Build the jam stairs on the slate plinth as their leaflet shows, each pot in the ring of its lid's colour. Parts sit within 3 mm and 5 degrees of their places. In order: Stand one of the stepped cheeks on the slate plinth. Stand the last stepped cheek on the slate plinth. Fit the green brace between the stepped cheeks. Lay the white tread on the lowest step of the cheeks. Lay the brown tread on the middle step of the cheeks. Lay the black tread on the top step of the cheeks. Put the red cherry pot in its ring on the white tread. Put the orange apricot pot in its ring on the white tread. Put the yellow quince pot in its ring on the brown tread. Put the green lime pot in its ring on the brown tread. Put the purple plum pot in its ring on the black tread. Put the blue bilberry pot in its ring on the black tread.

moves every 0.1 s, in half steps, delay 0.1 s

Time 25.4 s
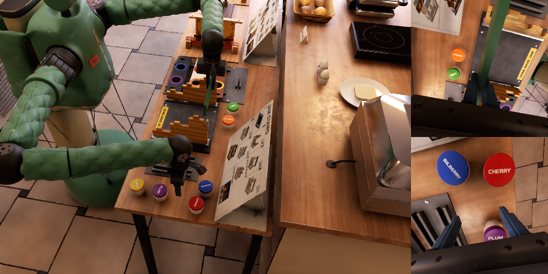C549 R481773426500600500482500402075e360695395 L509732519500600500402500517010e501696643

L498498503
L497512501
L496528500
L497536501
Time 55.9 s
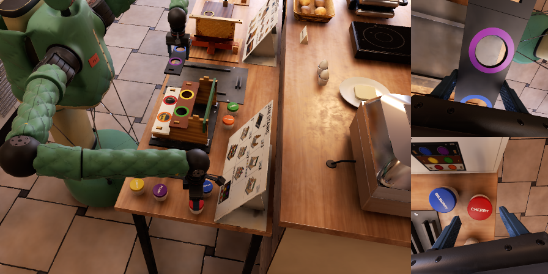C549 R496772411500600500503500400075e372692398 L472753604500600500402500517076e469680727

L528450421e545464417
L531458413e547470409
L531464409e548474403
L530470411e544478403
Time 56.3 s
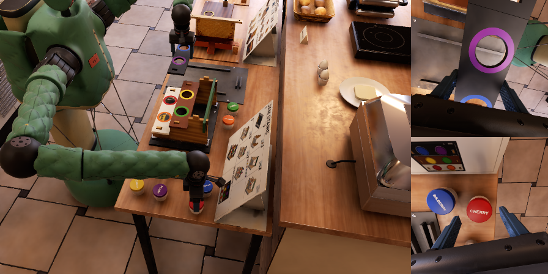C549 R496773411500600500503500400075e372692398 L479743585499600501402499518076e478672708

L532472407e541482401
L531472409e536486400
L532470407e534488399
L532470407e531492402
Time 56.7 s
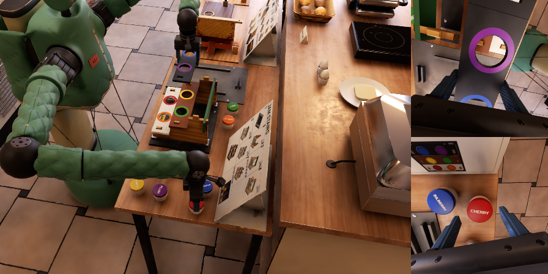C549 R496773411500600500503500400075e372692398 L486737564499600501402499518076e485666687

L532472407e526494397
L532474407e523496399
L533474406e520500396
L532480407e517504398
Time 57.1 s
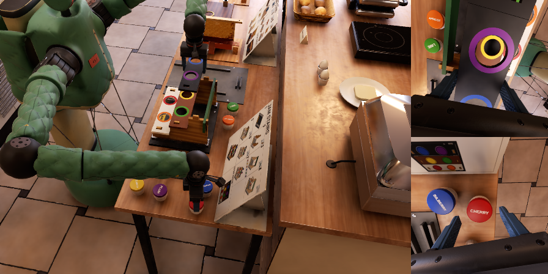C549 R496773411500600500503500400075e371692398 L495731540499600501402499518076e489664666

L531490409e517510398
L527504420e516518407
L521522441e515526428
L514538464e515532448
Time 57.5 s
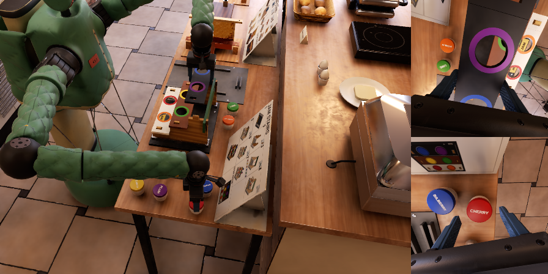C549 R496773411500600500503500400075e372692398 L500732523499600501402499518076e492666648

L508540484e513532466
L501528498e511526478
L498514503e506516485
L496502502e505512487
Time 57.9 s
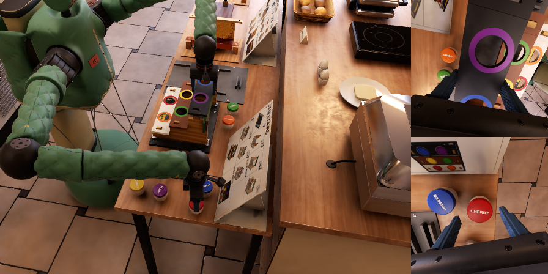C549 R496773411500600500503500400075e371692398 L502740519500600500402500518076e493669646

hold
hold
L498514503
L498528503
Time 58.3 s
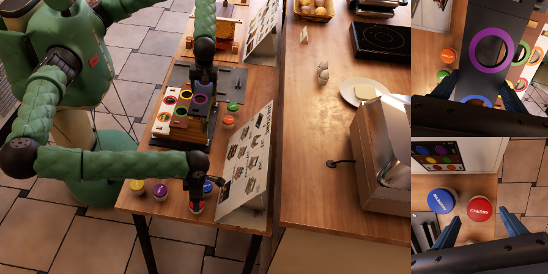C549 R496773411500600500503500400075e371692398 L502740519500600500402500518076e493670645

L498528503499500502500
L499516502
R497504501 L499512502
R497516501e525490508 L496510502
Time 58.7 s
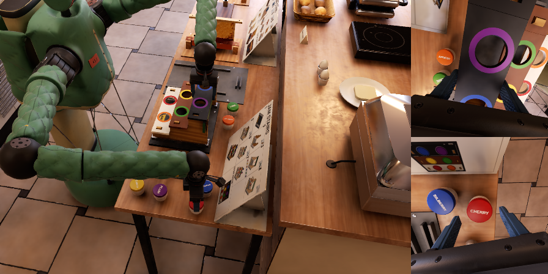C549 R496773411500600500503500400075e371692398 L502746519499600500402499517076e495673645

R497532501e531484511 L496508502e504510486
R499538502 L499506502
R499534502 L499504502
R497522501
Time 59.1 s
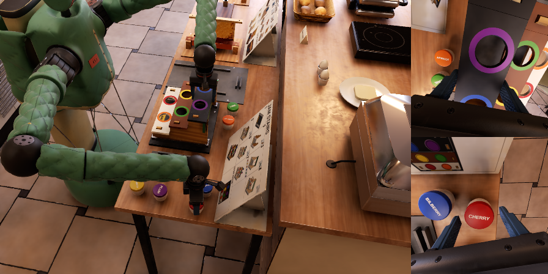C549 R496781411500600500503500400075e374690398 L502749519499600500402499517076e495673645

R497508501 L498500503
hold
R498496503
R498496503497500501473 L499500502500500500515
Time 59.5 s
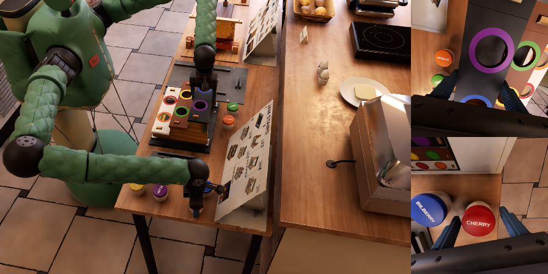C549 R496783410500600500503500400075e374691398 L502749519500600500402500517076e495673645

hold
R499494502500500500500
hold
R496492502 L496494502
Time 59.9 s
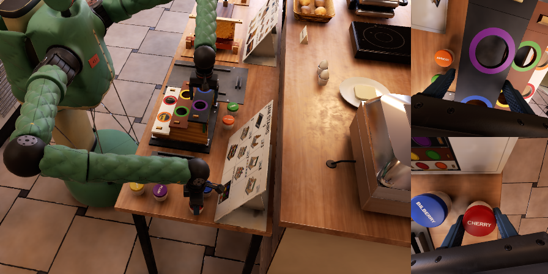C549 R496783410500600500503500400054e374690398 L502749519499600500402499517091e495674645

R498482503 L496484502
R498466503 L498472503
R497440505500498500500 L501458510
R497418510 L503448518500500500484e495488504
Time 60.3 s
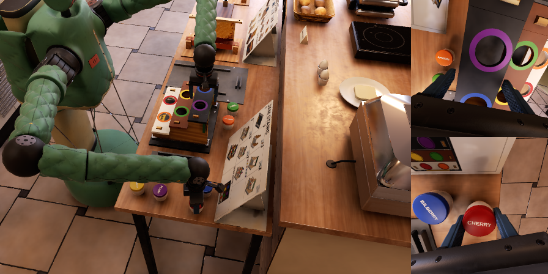C549 R496777411500600500504500400054e373689399 L502744520499600500402499517091e494672646

R494408518500498500500 L510452541e495488525
R493408524500498500500 L520464568e496496549
R491414534500498500500 L528476586e499506564
R489414542500498500500 L532480594e496508572
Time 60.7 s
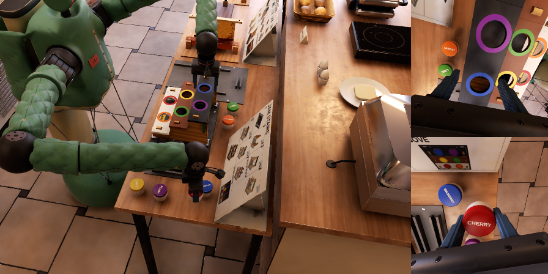C549 R495760414500600500505500400054e369684399 L506737530499600500402499517075e492668659

R486420550499496502500 L532482594e494510573
R485428556 L529482592e492510568
R483436564500498500500 L530482595e490512571
R480444569500496500500 L528484594e489514570
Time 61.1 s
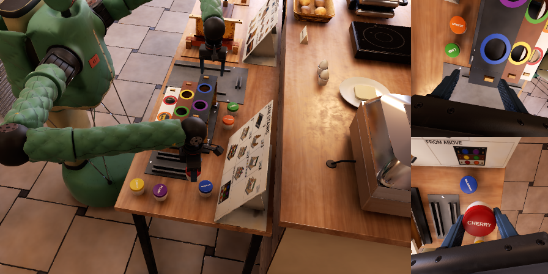C549 R492743428500600499507499400054e367679401 L514733553499600500402499517075e489669678

R480450577 L527486588e488514563
R479456585502496501500 L526484581e487512553
R475462592 L519488558501500498500
R472468597500496500500 L510492534
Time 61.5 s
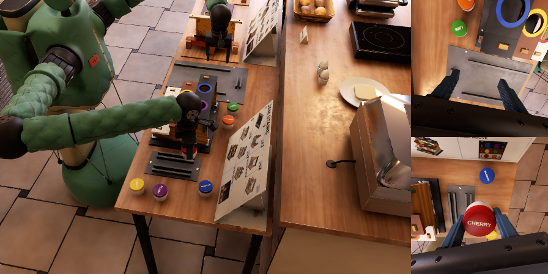C549 R488734443500600500510500400054e368673403 L519731569500600500402500517075e485671692

R475474597e526472515 L501494514
R477480598502496501500e530474516
R474486603502496501500e533470519 L499498502
R474490603501496498500e535466523
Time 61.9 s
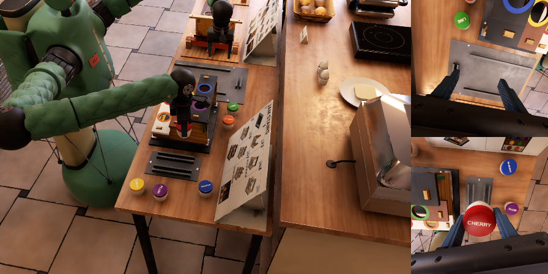C549 R483730464500600499513499401054e371667406 L520730571500600500402500518075e485671693

R473494607500496500500e540462526
R473496607500496500500e545462529
R472500605502496501500e547466530
R474502603502496501500e549462534
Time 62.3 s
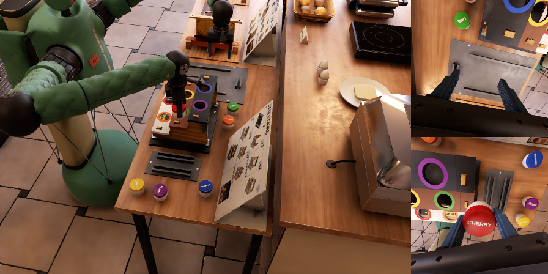C549 R476730490500600499516499401054e378658412 L520730572500600500402500518075e485671693

R474504603501496498500e554462539
R472506605501496498500e558462544
R474510606e563464547
R474516606502496501500e569464553
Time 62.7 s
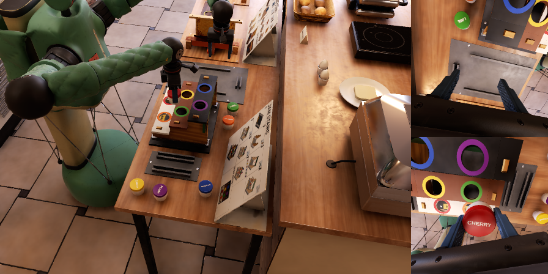C549 R471732510501600499518499402054e388649421 L520730571500600500402500518075e485670693

R475526601e572468555
R478536596500498500500e576474557
R479546583501498498500e576492548
R482554569e582528526
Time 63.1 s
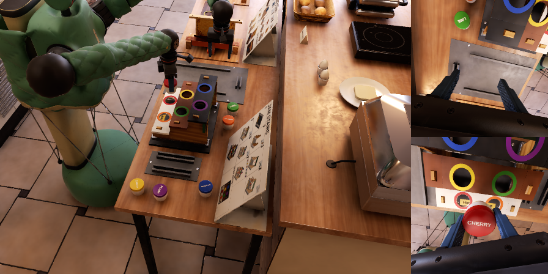C549 R466739531500600499520499402054e402643432 L520730571500600500402500518075e485670693

R488560547502498501500e577542516
R492564530e564534517
R495552516
R497532505
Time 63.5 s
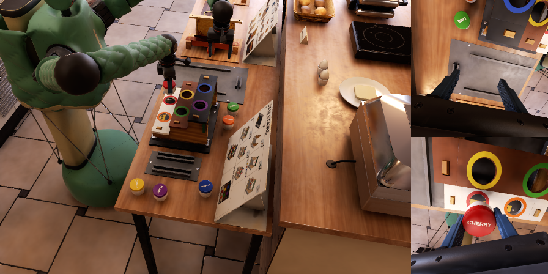C549 R464753540499600500521500402054e414648436 L520730571500600500402500518075e485670693

R496514502
hold
hold
hold
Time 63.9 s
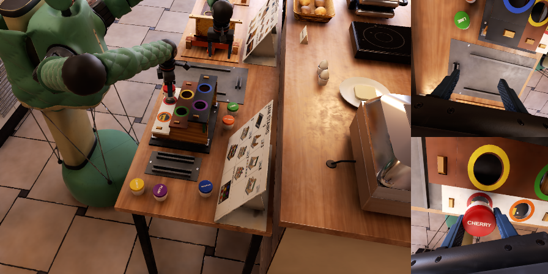C549 R464756540500600500521500402054e415649436 L520730572500600500402500518075e485670693

R500498500
hold
R498498499
R498498499
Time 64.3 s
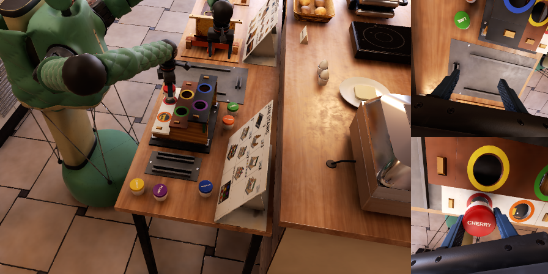C549 R464756540500600500521500402054e415649436 L520730571500600500402500518075e485670693

hold
hold
R499508502499500497500 L500488496
R498518503 L502480485
R497522501 L506484459
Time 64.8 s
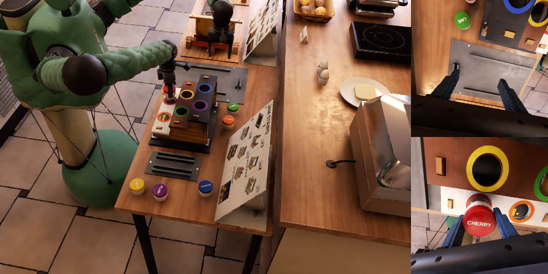C549 R464758540501600500521499402054e417649437 L520729571500600500402500518075e485670691

R497522501 L511494434e525500427
R498518499 L516504414e528504410
R498514499 L517512405e530510399
R497516501 L516516403e529516396
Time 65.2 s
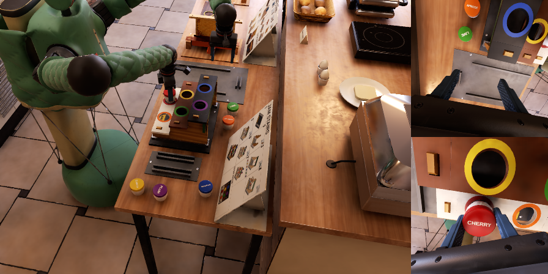C549 R464763540501600500521500402054e419651437 L524729555500600500402500518075e490669674

R496518502 L517516405e526520397
R498516503498500499500 L518522408e524526398
R498512503 L518528408e519528397
R498506503 L515538416e517534405
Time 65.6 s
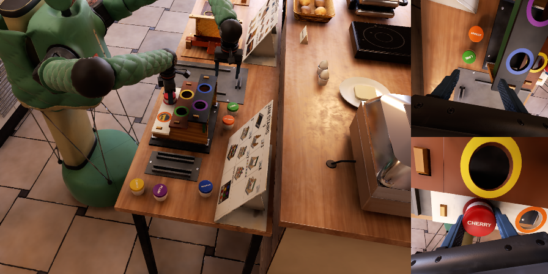C549 R464767540501600499521499402054e421652438 L528734533500600501402500518075e494672652

R499502502500500500513 L513546431e516542419
L510558452e514544441
L504568474e515548463
L501578491e516552477
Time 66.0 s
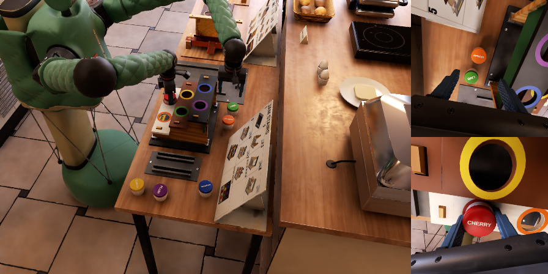C549 R464768540501600499521499402067e422652439 L531746519500600501402500517075e497679641

R498496503 L498592499e516558484
R499484502 L499590502e515558486
R497466501 L498580503e514554488
R495448497e479496485 L496554502e509542489
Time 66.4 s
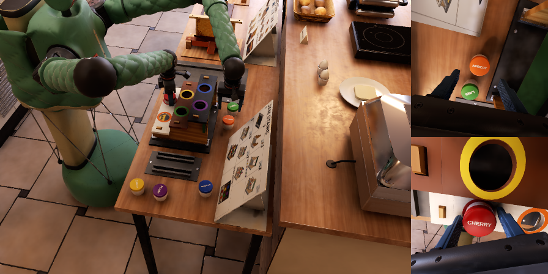C549 R464766540501600499521499402067e420651438 L531766518500600500402500518075e499688639

R493436489500500500508e465496477 L496534502e506532490
R489444463e448506458 L499514502e504522489
R483460434e433522437 L499502502
R479482411e422540423
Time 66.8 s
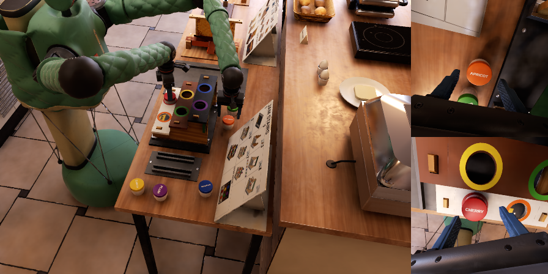C549 R462755534501600499521499402075e406651428 L531773519500600500402500518075e500691639

R477498402e420552424
R474506399e414560425
R475508401e412566429
R475506401e411572435
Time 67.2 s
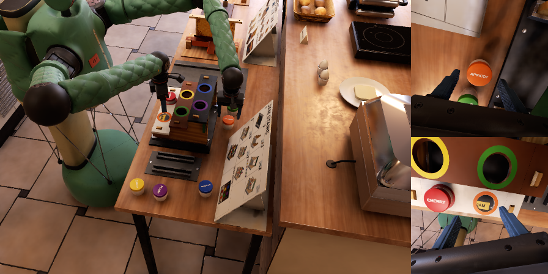C549 R457755511501600500521500402075e385664411 L531773518500600500402500517075e500691639

R473508400e408576440
R475508397e406582446
R476508400e408586455
R474508399499500502500e410596460
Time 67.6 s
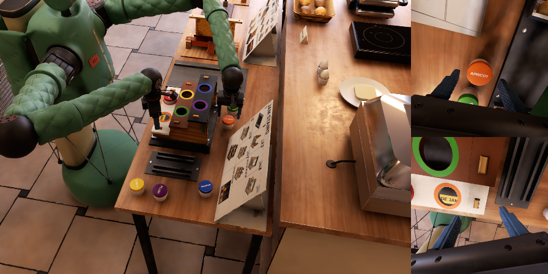C549 R451758486501600500521500402075e362683399 L531773518500600500402500517075e500691639

R476508400
R475508397
R475508397
R475508397
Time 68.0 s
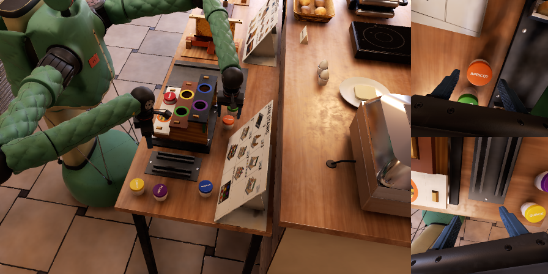C549 R447760466501600501522500402075e341707393 L531773518500600500402500517075e500691639

R475508397
R475512397
R476518400
R479530415e456568511
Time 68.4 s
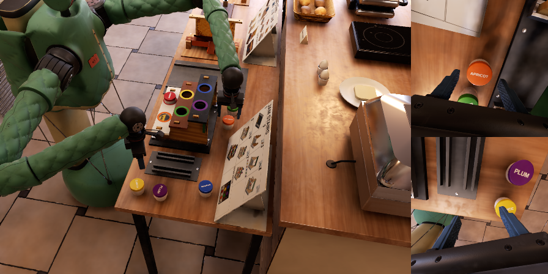C549 R441763443501600501522501402075e325733394 L531773518500600500402500517075e500691639

R483540434e468550511
R489538463e484524507
R497528486e495504501
R498516499
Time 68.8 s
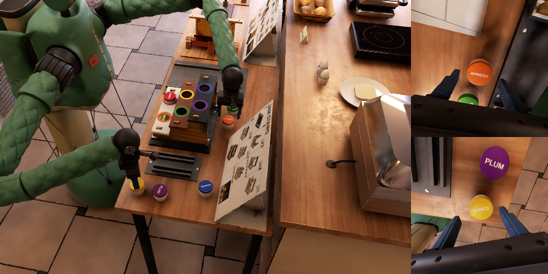C549 R439772430500600500521500402075e319742396 L531773519500600500402500517075e500691639

R499502502
hold
hold
hold
hold
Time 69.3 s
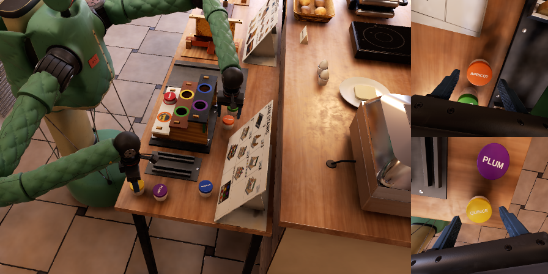C549 R439773430500600500521500402075e319742396 L531773518500600500402500518075e500691639

R498494503
hold
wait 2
L498506503
L498516503
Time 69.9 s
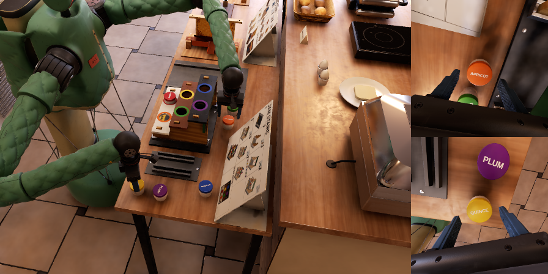C549 R438773430500600500521500402075e319742396 L531774519500600500402500517075e500692639

L498532503
L499540502e505528484
L499536502
L499522502
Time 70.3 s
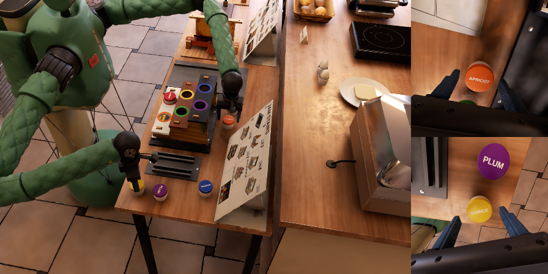C549 R439773430500600500521500402075e319742396 L531781519500600500402500518075e501695638

L498510503
hold
hold
L499496502497500501473
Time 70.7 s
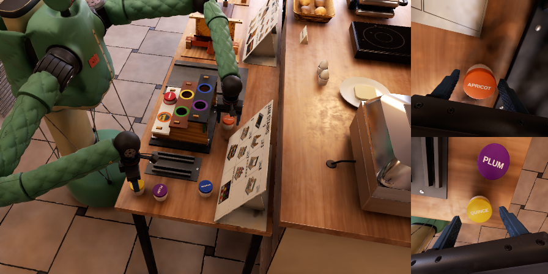C549 R438773430500600500521500402075e319742396 L531783519500600500402500518075e501697638

hold
L498498503500500500500
hold
hold
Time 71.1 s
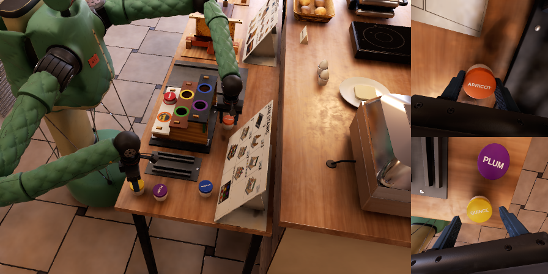C549 R439773430500600500521500402075e319742396 L531783519500600499402500517054e501697639

hold
L499496502
L499484502
L499466502
L498438503e496478488
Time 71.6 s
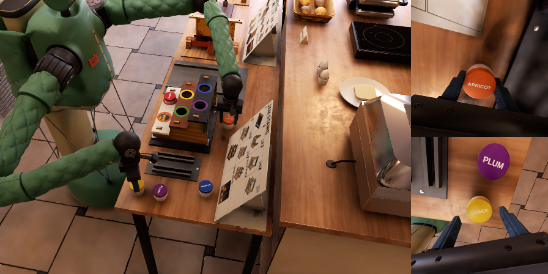C549 R439773430500600500521500402075e319742396 L531779519500600500402500517054e501696639

L496414502e492464490
L497400501e491462492
L499394502e490462489
L498396503e489462487
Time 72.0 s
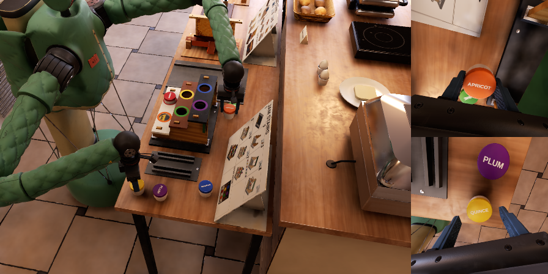C549 R438773430500600500521500402075e319742396 L531760519500600500402500518054e499685641

L499396502e488464488
L496392502e488462486
L490398501500498500500e486462485
L474408501500492500500e485462486
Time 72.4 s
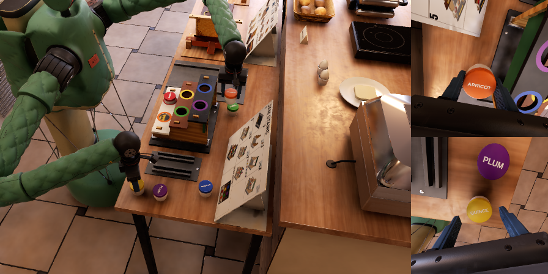C549 R439773430500600500521500402075e319742396 L530735519500600500401500516054e495674641

L454420498500484500500e484462488
L437428497500478500500e483458490
L421432495500474500500e480456490
L414440495500470500500e478456489
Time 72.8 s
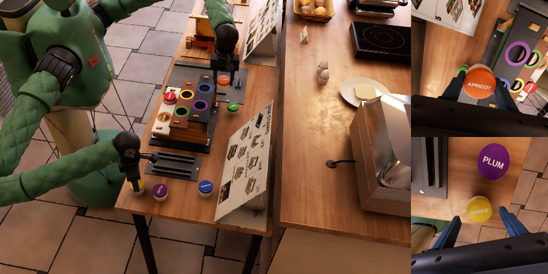C549 R439773430500600500521500402075e319742396 L517722518500600500400500501054e490663642

L407446496500466500500e477456488
L408450494499466502500e475456487
L410452495499466502500e474458485
L413454497500464500500e474458485
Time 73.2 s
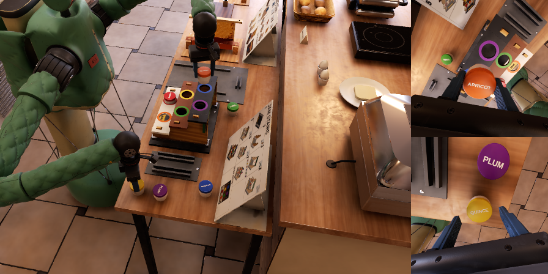C549 R438773430500600500521500402075e319742396 L497711516500600499403500475054e484651643

L414456495500464500500e472456481
L414458495499466502500e470456480
L416460496499466502500e467458481
L413464497500464500500e466458480
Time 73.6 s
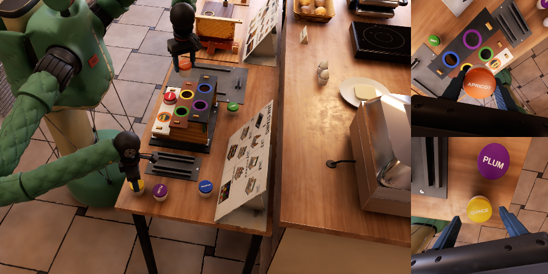C549 R438773430500600500521500402075e320742396 L479703514500600499413500450054e476640642

L414472495500464500500e467460478
L426490495499470502500e472468476
L437510497499474502500
L458536500500474500500
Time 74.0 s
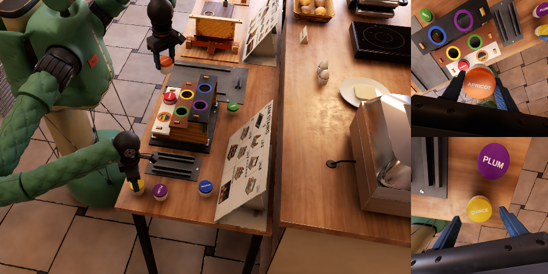C549 R438773430500600500521500402075e320741396 L462701513500600500428500431054e469631639

L480560502500472500500
L493580503500468500500e507510472
L496590502500466500500e505510468
L496594502500466500500e507512465
